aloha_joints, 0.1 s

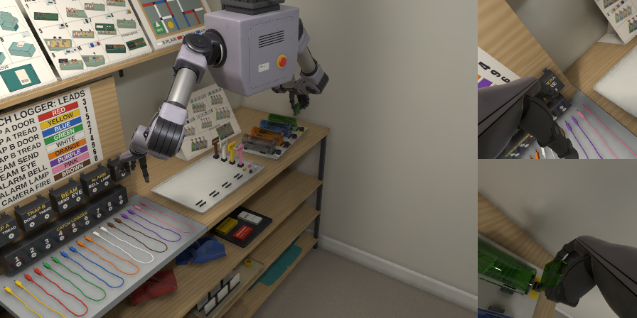R joints -4 40 74 5 -76 78, 325 -662 140, -20 4 -98, 12 -99 -6, 39, tips 15 19 124, 24 81 126, 5 65 123, -13 69 121, -33 69 109. L joints -57 48 129 -5 -36 52, 246 377 204, 0 0 -100, -100 0 0, 96, tips 15 12 123, 26 -105 124, 5 -106 125, -16 -106 122, -40 -102 103. Torso joints 793. Base. Camera -1076 1075 1060, 64 -59 -49, -69 -73 -2
[-0.993, 0.846, 2.247, -0.086, -0.633, 0.914, 1.00, 0.015, 0.012, 0.123, 0.026, -0.105, 0.124, 0.005, -0.106, 0.125, -0.016, -0.106, 0.122, -0.040, -0.102, 0.103, -0.066, 0.696, 1.296, 0.096, -1.329, 1.367, 0.41, 0.015, 0.019, 0.124, 0.024, 0.081, 0.126, 0.005, 0.065, 0.123, -0.013, 0.069, 0.121, -0.033, 0.069, 0.109, 0.793, 0.000, 0.000, 0.000]

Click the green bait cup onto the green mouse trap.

[-0.993, 0.846, 2.247, -0.086, -0.633, 0.914, 1.00, 0.015, 0.012, 0.123, 0.026, -0.105, 0.124, 0.005, -0.106, 0.125, -0.016, -0.106, 0.122, -0.040, -0.102, 0.103, -0.066, 0.696, 1.296, 0.096, -1.329, 1.367, 0.25, 0.018, 0.041, 0.119, 0.022, 0.060, 0.121, 0.005, 0.065, 0.123, -0.013, 0.068, 0.121, -0.032, 0.070, 0.109, 0.793, 0.000, 0.000, 0.000]
